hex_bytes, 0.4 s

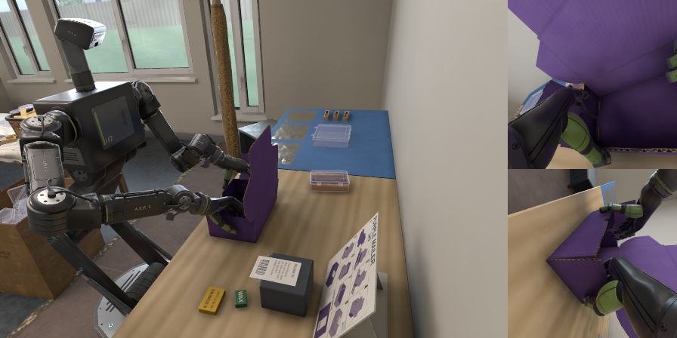R -101 612 789, 59 79 -18, 33 -2 94, 22, tips 15 31 123, 21 70 125, 4 67 124, -12 65 121, -28 67 109. L -86 589 992, 15 99 1, -99 15 -5, 96, tips 15 15 120, 21 -110 122, 4 -125 115, -12 -110 120, -28 -108 100. Base. Camera 658, -3 46 89, 100 8 0

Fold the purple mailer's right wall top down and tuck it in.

8187CA82D8057AB7C6F838078337EF8007D97FD7FF7E07FF8007E78007FF7E88007F97FC7F583F8008090007F481D7F18007F27F28007F37FC800800800800800800800800800
